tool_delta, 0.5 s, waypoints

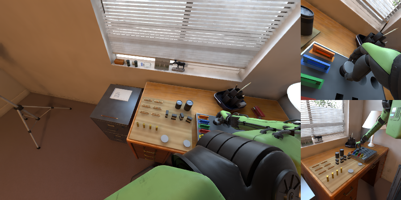R 514 731 378, 2 100 3, 35 -4 93, 36, tips 15 20 124, 23 72 125, 6 71 125, -11 43 56. Base. Head -28 52. Camera 812, 0 79 62, 100 0 0

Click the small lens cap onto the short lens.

R500500490503498500511t500494500i500507500m500507500r500500500 B500500500 E501500
